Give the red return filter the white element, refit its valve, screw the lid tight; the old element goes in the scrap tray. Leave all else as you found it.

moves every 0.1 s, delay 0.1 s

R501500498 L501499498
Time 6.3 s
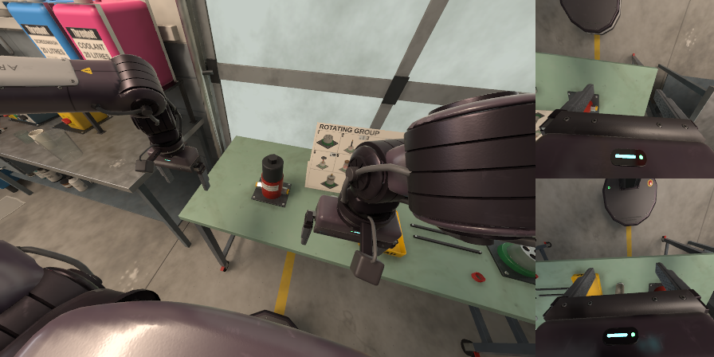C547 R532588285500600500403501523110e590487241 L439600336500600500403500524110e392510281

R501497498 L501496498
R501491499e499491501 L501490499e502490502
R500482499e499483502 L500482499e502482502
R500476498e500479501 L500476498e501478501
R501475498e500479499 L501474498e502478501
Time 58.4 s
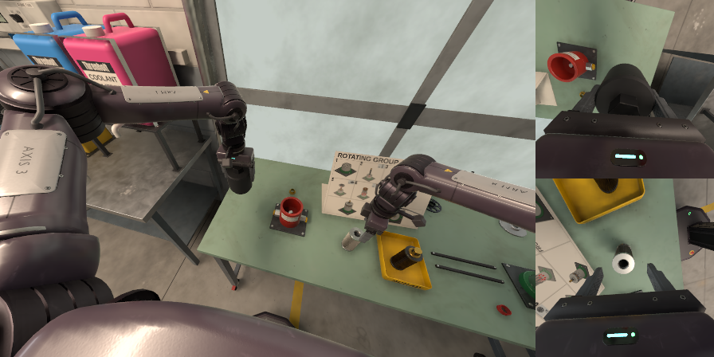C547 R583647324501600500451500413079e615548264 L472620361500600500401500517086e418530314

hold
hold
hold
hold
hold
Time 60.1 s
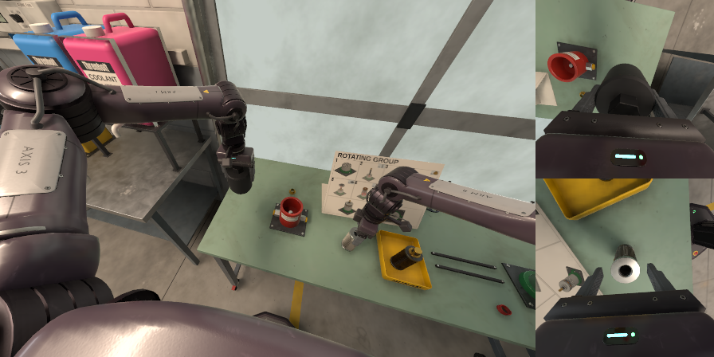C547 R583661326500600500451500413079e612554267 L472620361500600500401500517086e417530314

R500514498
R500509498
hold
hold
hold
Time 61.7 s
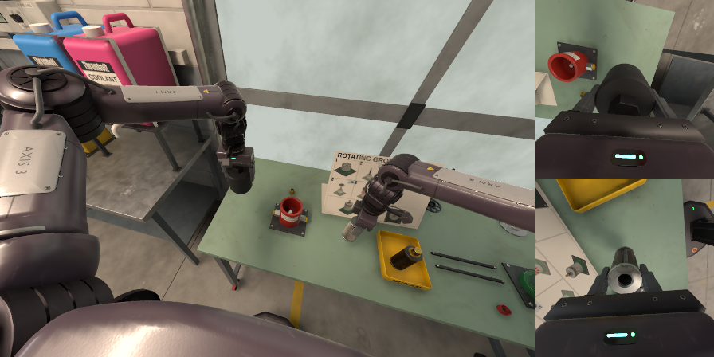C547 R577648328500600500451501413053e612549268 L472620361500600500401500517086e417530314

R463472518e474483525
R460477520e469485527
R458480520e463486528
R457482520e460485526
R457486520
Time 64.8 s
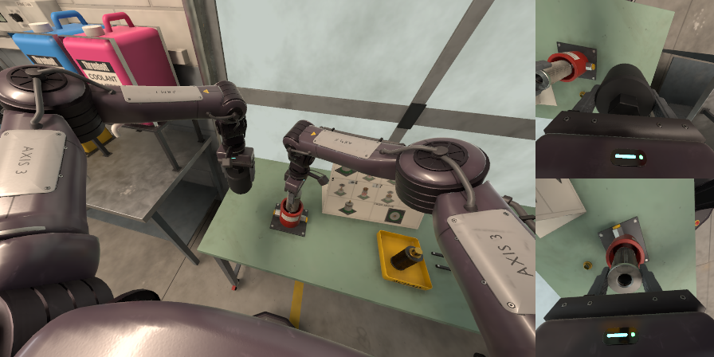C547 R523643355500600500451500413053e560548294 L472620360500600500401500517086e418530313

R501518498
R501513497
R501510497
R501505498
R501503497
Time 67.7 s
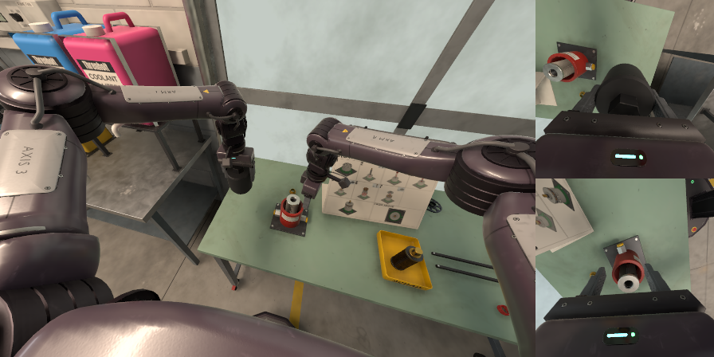C547 R539637347500600500451500413069e578543291 L472620360500600500401500517086e418530313

R549503475e538495480
R549504475
R548504475
R549504475
R549504475
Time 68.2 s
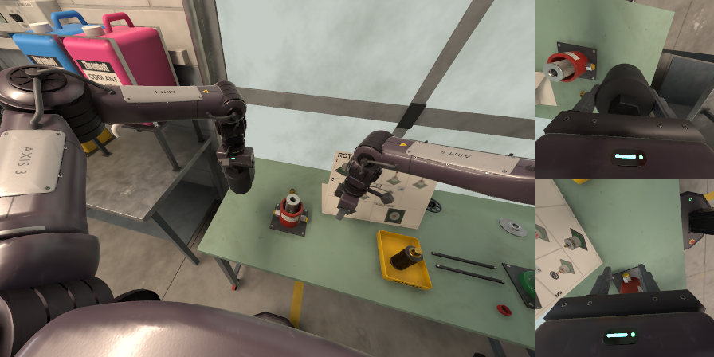C547 R566639335500600500451500413047e601541278 L472620361500600500401500517086e417530313

R548504476
R548504476e523498472
R548503476
R548503475
R548504475
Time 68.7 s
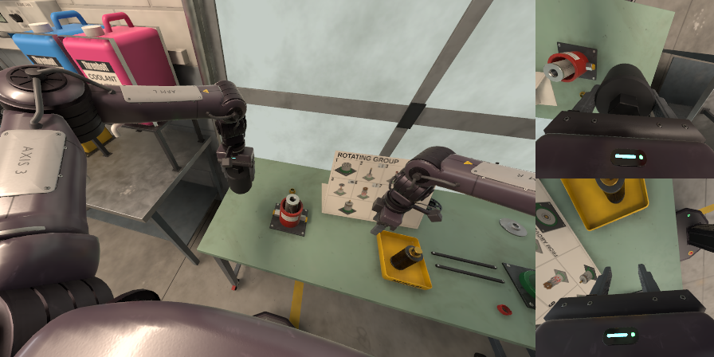C547 R593641323499600500451499413047e616540261 L472620361500600500401500517086e417530314

R548504476
R548503476e511501476
R544503478e509504479
R537503481e507510483
R528502484e504508489
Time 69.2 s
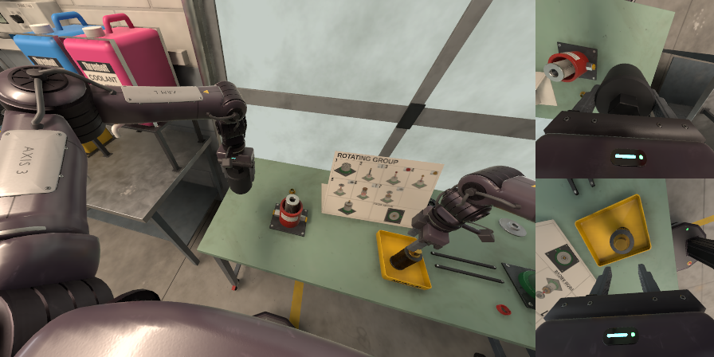C547 R619644311499600500451499413047e624543244 L472620361500600500401500517086e417530314

R518501490e502502494
R508500495
hold
hold
hold
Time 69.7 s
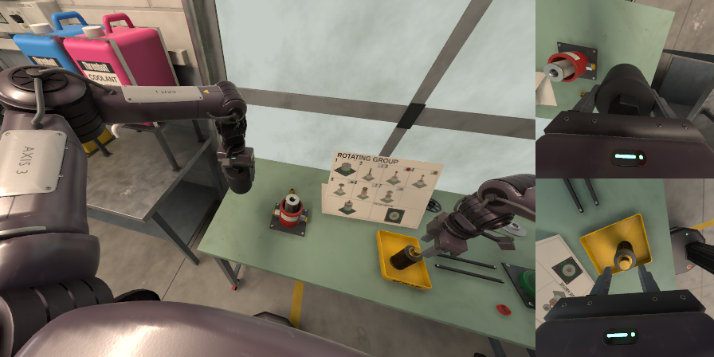C547 R626645307499600500451499413047e626544239 L472620361500600500401500517086e417530314

hold
hold
R499498499
R498498500
hold
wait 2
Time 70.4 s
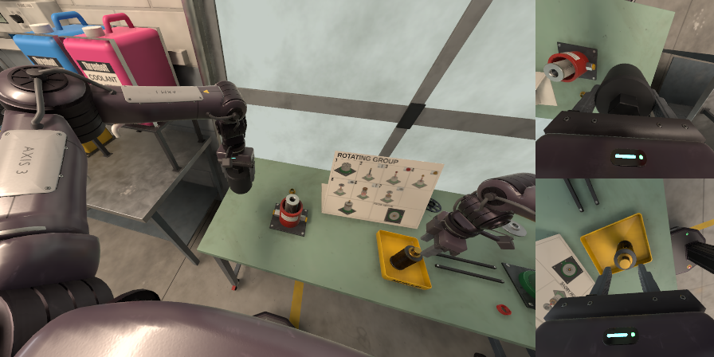C547 R626645308500600500451499413047e626544240 L472620361500600500401500517086e417530314

R498501499
R498505500
R498510500
R498514499
R498517499
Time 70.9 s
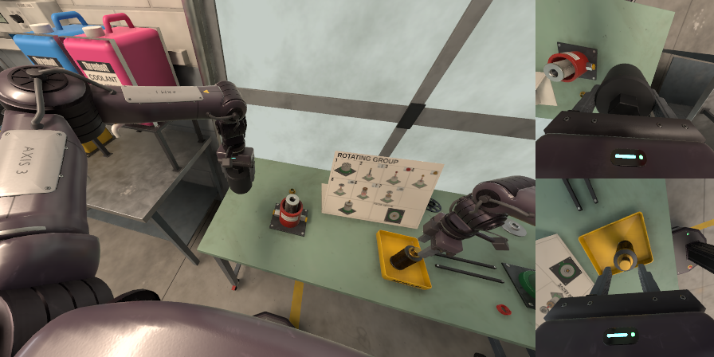C547 R625648308500600500451499413047e626545241 L472620361500600500401500517086e417530314

R499516499501500499470
R499511499
R499506499500500500500
R499502499
hold
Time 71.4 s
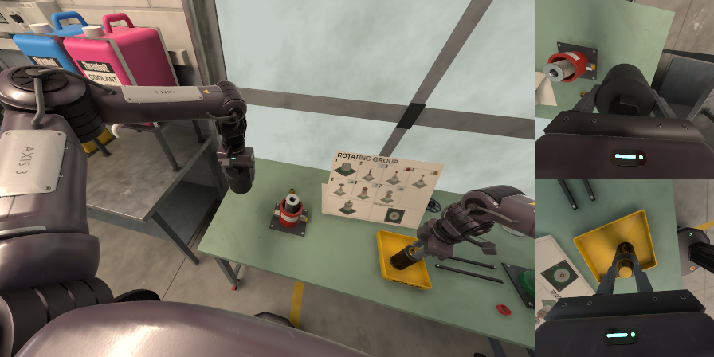C547 R625655308500600500451500413026e625548243 L472620361500600500401500517086e417530314

hold
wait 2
R499497499
R499494499
R498487499
R497481500
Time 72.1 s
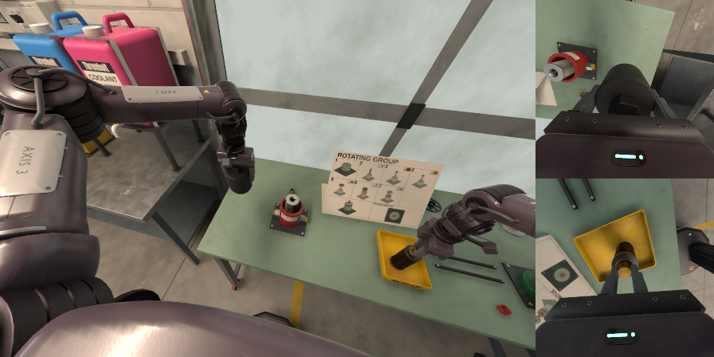C547 R625654308500600500451500413023e625548243 L472620361500600500401500517086e417530314

R491476503
R483476506
R473479512e494490516
R464484515
R458489518
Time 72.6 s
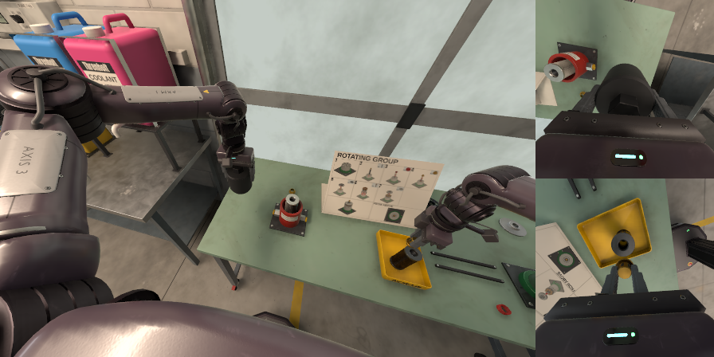C547 R616642313500600500451500413023e625544243 L472620361500600500401500517086e417530314

R455492520
R454494521
R454494520e483497532
R454494520e479495534
R454493521
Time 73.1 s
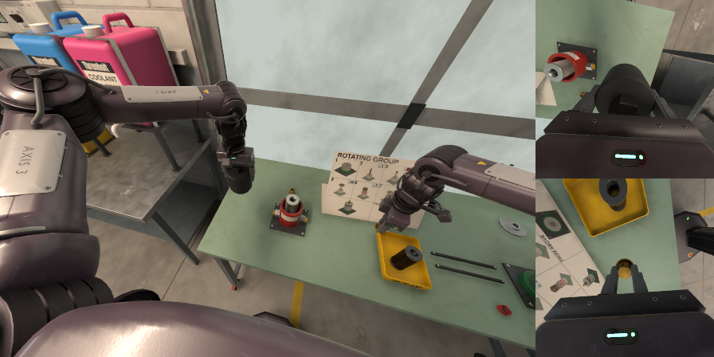C547 R592639323500600500451500413023e618542258 L472620361500600500401500517086e417530314

R454493521
R454494520
R454494520
R455494520
R455494519e463495529
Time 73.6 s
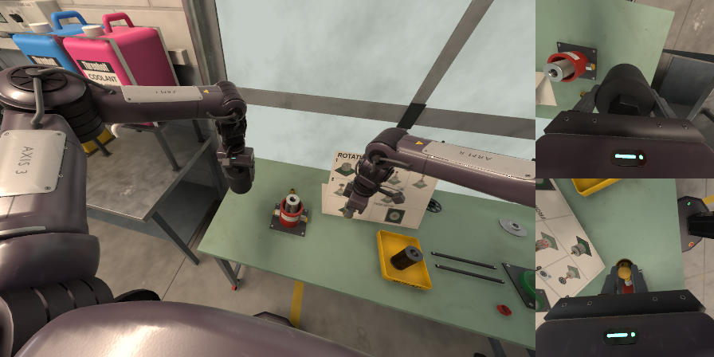C547 R566636335500600499451500413023e605541274 L472620361500600500401500517086e417530313

R455494519e459490527
R455494520501500500500e457495525
R455496520
R455499520
R457501519
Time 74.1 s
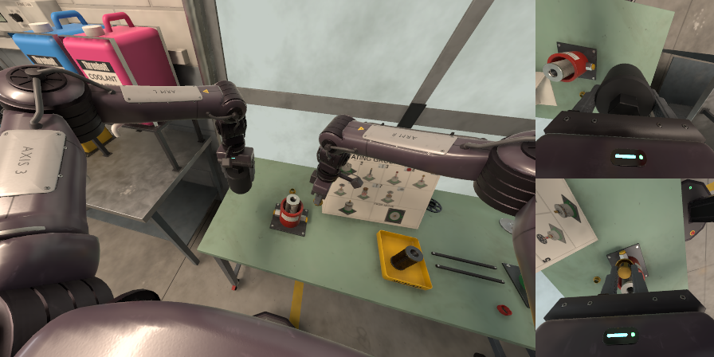C547 R541634347500600500451500413023e584539288 L472620360500600500401500517086e418530313

R462502517
R469502513
R479501508
R488500504
R495499501
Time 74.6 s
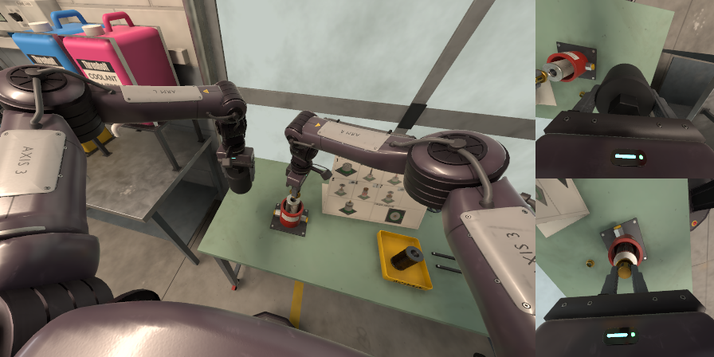C547 R524635355500600500451500413023e563543294 L472620360500600500401500517086e418530313

hold
hold
hold
hold
hold
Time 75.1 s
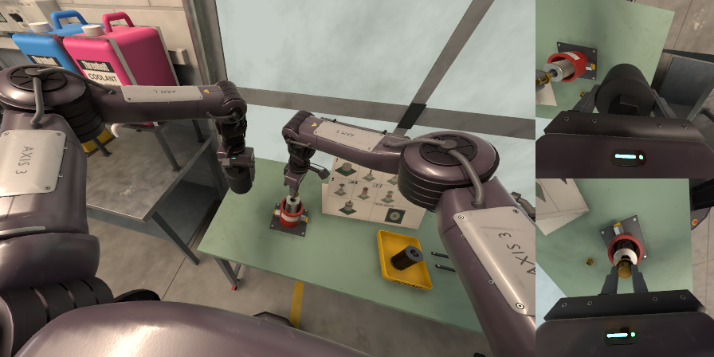C547 R523635356500600500451500413023e560544294 L472620360500600500401500517086e418530313

R502499497
R504499496
hold
hold
hold
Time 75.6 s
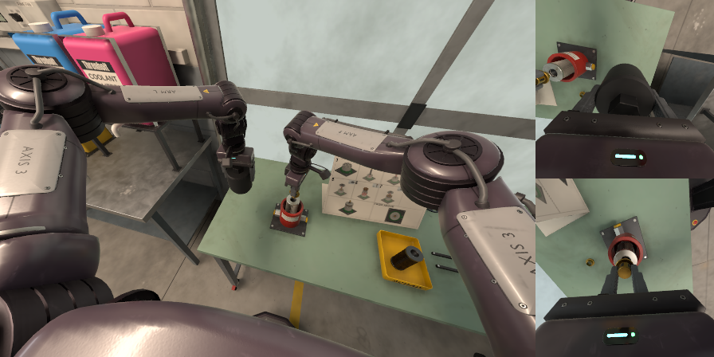C547 R523635355500600500451500413023e562544294 L472620360500600500401500517086e418530313

hold
R500502498
R500504497
R500506497
R500508498
R500511498
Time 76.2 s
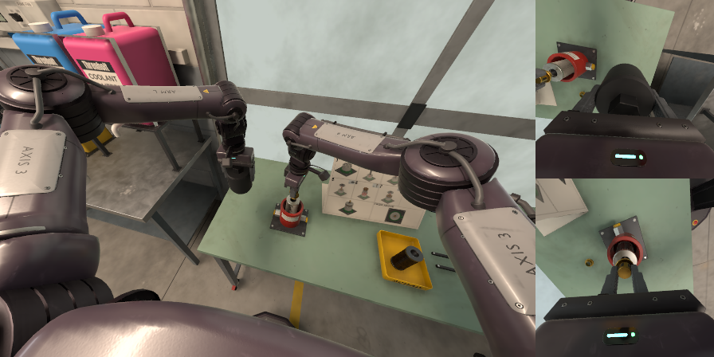C547 R523637355500600500451500413023e561545294 L472620360500600500401500517086e418530313

R500512497
R501510497
R502507498
R502504498
R501502497
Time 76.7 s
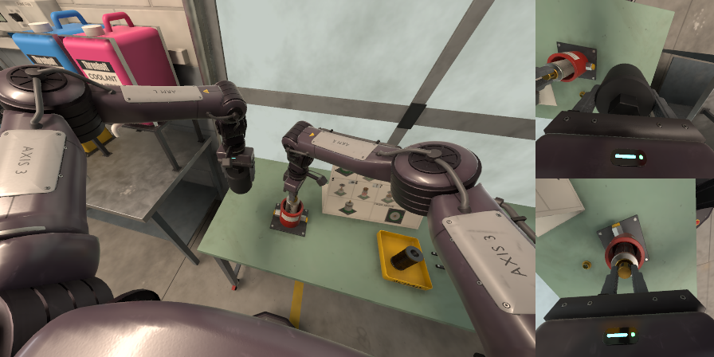C547 R523643355500600500451500413023e560549294 L472620360500600500401500517086e418530313

R501501497
hold
hold
R501499498
hold
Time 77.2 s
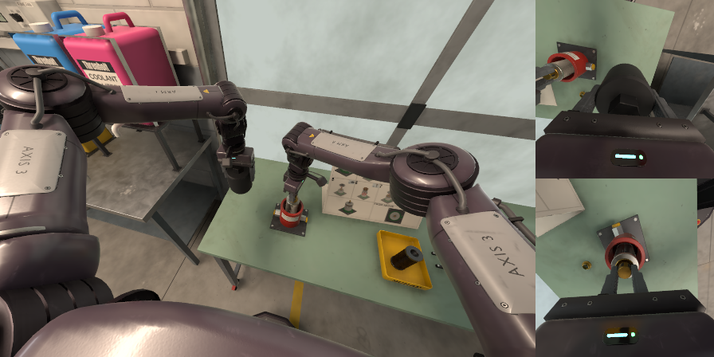C547 R523643356500600500451500413023e560549295 L472620361500600500401500517086e418530314

hold
hold
R501499497501500500519
hold
R501499498500500500500
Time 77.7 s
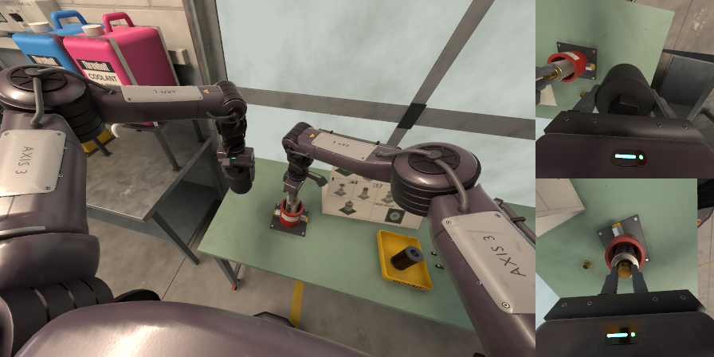C547 R523643355500600501451501413023e560549294 L472620360500600500401500517086e418530313

hold
hold
hold
hold
R501496497
R501491497
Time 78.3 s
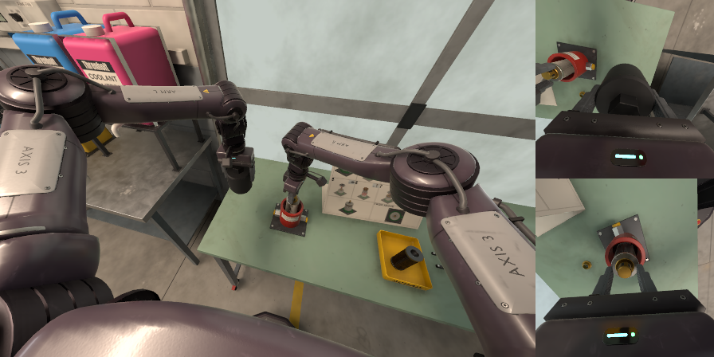C547 R523643355500600500451500413042e560549294 L472620360500600500401500517086e418530313

R503483497
R506476495499500500540
R514473492499500500540e512481497 L504499498
R523475489500500500540e522477494 L508499497500501500500
R534483485500501500540e532482491 L518498496500503500500
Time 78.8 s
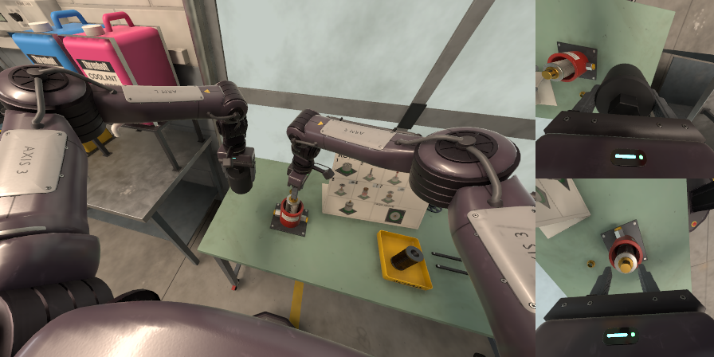C547 R527632354501600500451500413054e565542293 L473620360500600500402500517086e419530313

R542491482500501501540 L529498495501505500500
R547497480500500501534 L540499494501507500500
R549498480 L547500493500508500500
R548498480 L550500493500509500500
R547498480e531495481 L551499493501509500500e548500506
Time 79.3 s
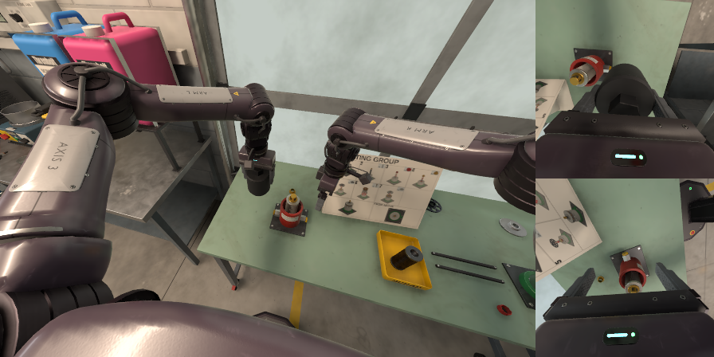C547 R550629345499600500450500413110e587536286 L492620358500600500404500529086e430530317

R547498479 L550500492500509500500e551501503
R547498479 L549500493500509500500e549505500
R543499481 L543505493500507499500e544507498
R536499484 L535512494501506499500
R526499489 L522521496501504500500
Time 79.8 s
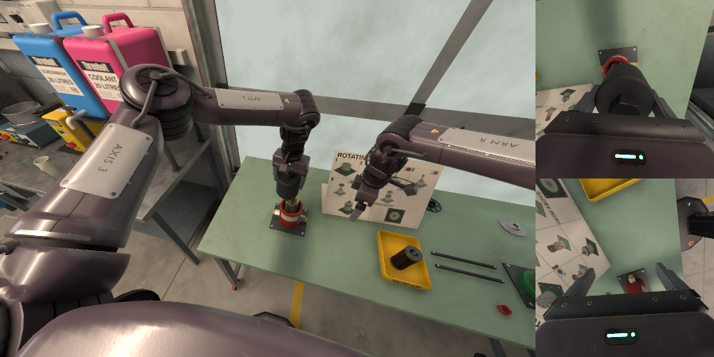C547 R575628335499600500450500413110e604533272 L518623356500600500410500544086e454531319

R515498493 L511529499500502500500
R506498496 L502532499
L498529499
L498521499
L498513498
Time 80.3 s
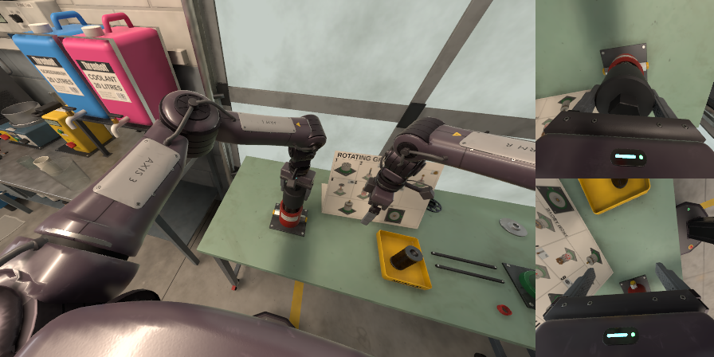C547 R582628333500600500450500413110e609533267 L523638355500600500411500546086e463541319

L499506498
hold
hold
hold
hold
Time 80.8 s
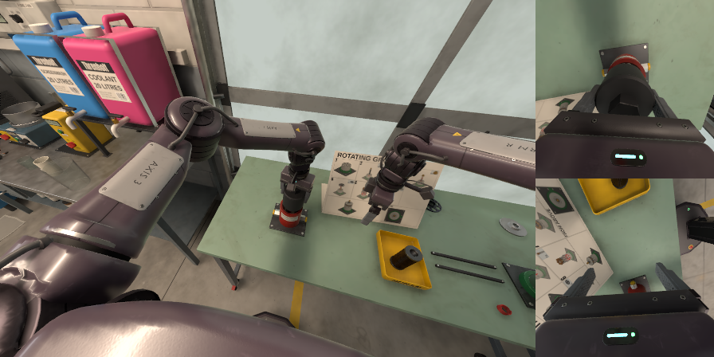C547 R582628333500600500450500413110e609533267 L523641355500600500411500546086e463544319

hold
hold
R497499499 L497498499
R496499500 L496498499
hold
hold
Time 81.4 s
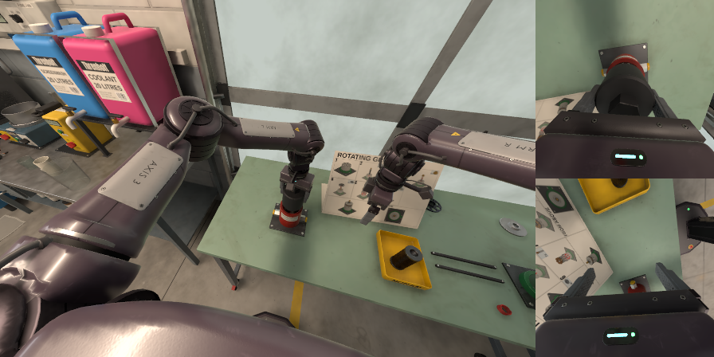C547 R581628333500600500450500413110e609533268 L523641356500600500411500546086e463543319

hold
L499501498
L499502498
L498504498
L498506499
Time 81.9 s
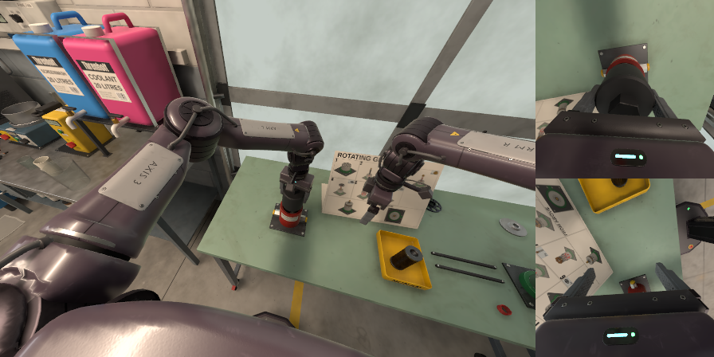C547 R581628333500600500450500413110e609533268 L523642356500600500411500546086e463544319

L498507499
L498505499
L498503499
L499502499
hold
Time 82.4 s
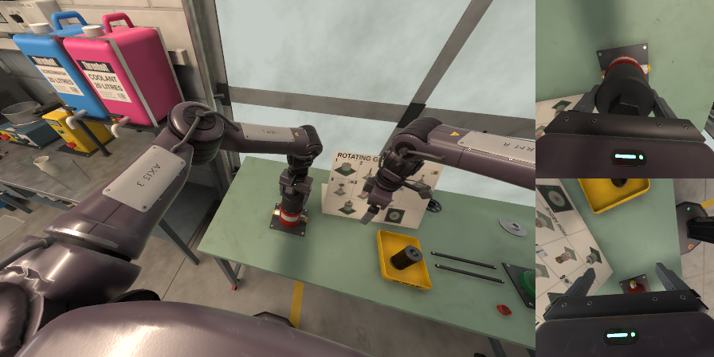C547 R581628333500600500450500413110e609533268 L523645356500600500411500546086e464546320

hold
L499502499500517499500e505496498
L499502499500535500500
L499502499500547500500
L499502499500553500500
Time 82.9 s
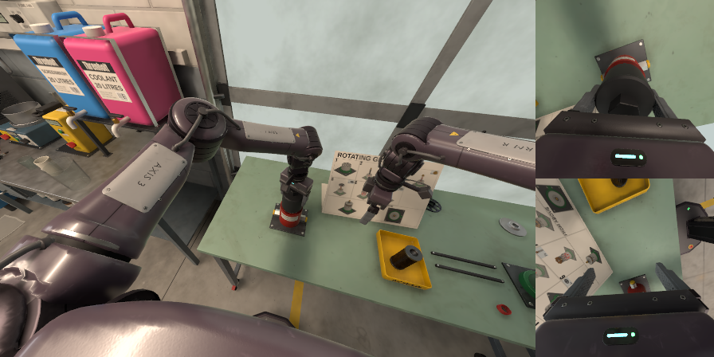C547 R581628334500600500450500413110e609533269 L523645356500600500426500567086e465543319

L499501499500556500500e503498499
L499501499500556500500e502504500
L499501499500557500500e502504500
L499501499500557500500e502503500
L499501500501556500500e504502499
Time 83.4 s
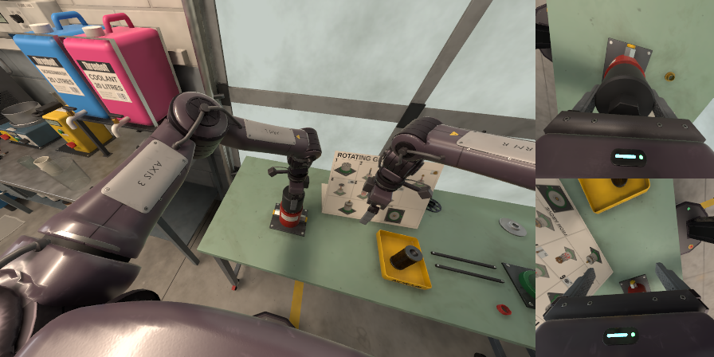C547 R581628334500600500450500413110e609533268 L523645356500600500520500598086e466541319

L499501500501556500500e504502499
L499501500501557500500e504503499
L499500500501557500500e502504500
L499500500501557500500e502504500
L499500500501556500500e502504500
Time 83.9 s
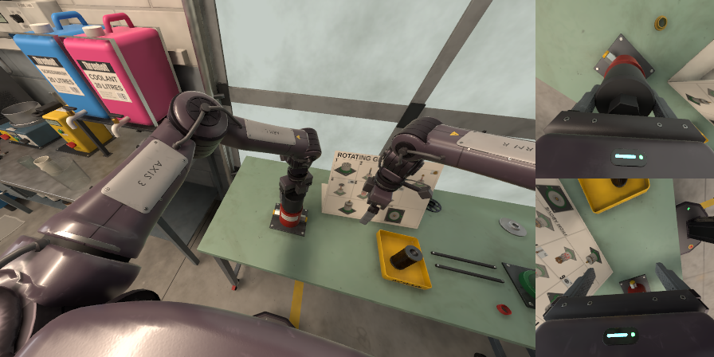C547 R581628334500600500450500413110e609533268 L523645356500600500596500530086e466541319

L499500500501556500500e504502499
L499500500501557500500e504502499
L499500500501557500500e504502499
L499500500501556500500e504502499
L500499500501556500500e504502499
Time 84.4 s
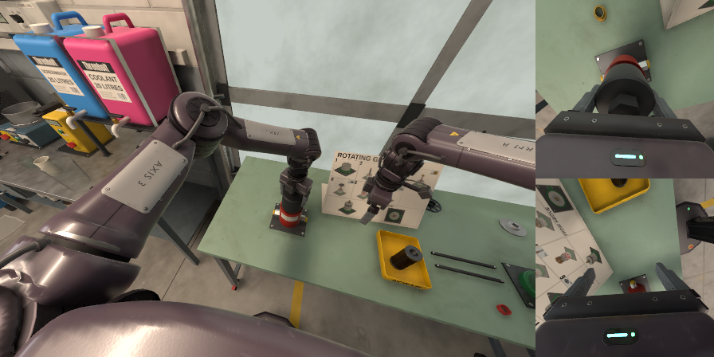C547 R581628333500600500450500413110e609533268 L523645356500600500572500430086e466541319

L500499500501557499500e501503500
L500499500501557499500e502505500
L500499500501556499500
L500499500501556499500e506499498
L500499499501554499510
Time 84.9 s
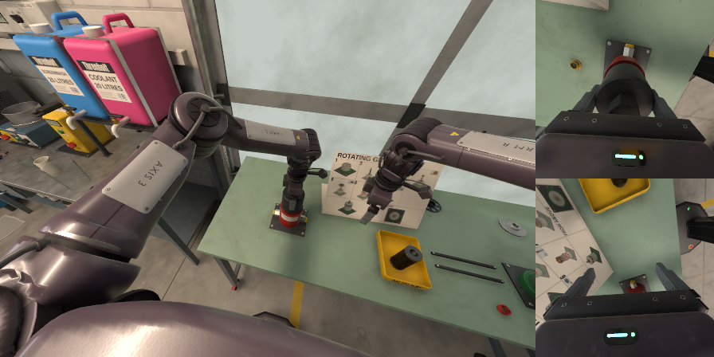C547 R581628333500600500450500413110e609533268 L523646356500600500474500403086e466541318

L500499499501542499500
R499499499 L500499499501527499500
L499499499501513499500
L498499499
L498499499500500500500
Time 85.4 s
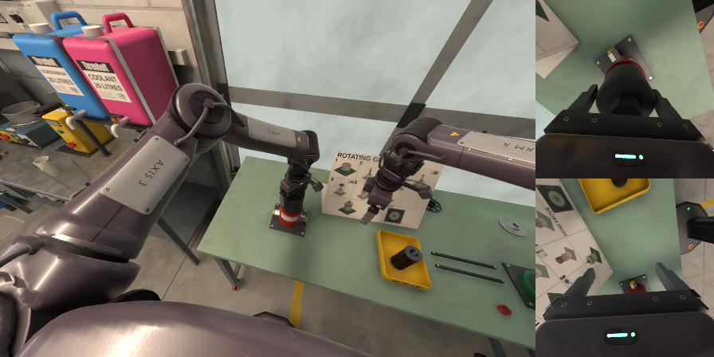C547 R581628333500600500450500413110e609533268 L523645356500600500420500440096e467537317

hold
hold
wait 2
L499500498500483500500
L498499499500465500500
L497499499500453500500
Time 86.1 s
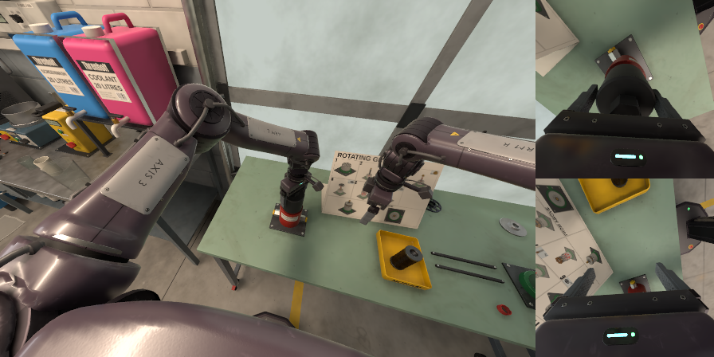C547 R581628333500600500450500413110e609533268 L523645356500600500426500433096e467538317

L498500499500446500500
L499500499500443499500
L498499499500442499500
L498499499500443500500
L498499499500443500500
